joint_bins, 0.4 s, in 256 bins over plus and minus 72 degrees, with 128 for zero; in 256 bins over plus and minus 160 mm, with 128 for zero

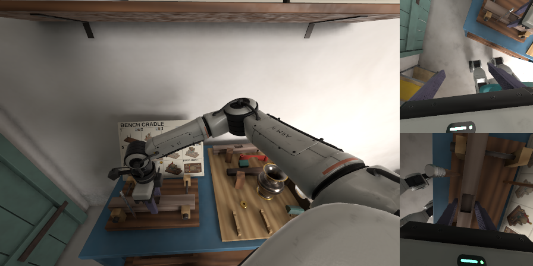R joints 89 18 -107 89 -91 73 13, 459 -51 83, 0 0 -100, 86 -51 0, 50. L joints 120 61 -86 129 -59 103 -107, 300 230 348, 0 0 -100, 0 -100 0, 128. Torso joints 356. Base. Head -33 35. Camera 144 -48 602, 69 -45 -58, -54 -84 0

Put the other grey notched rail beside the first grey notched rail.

141 134 132 135 139 136 125 113 128 128 128 128 128 128 128 255 127 128 128 128 128 128
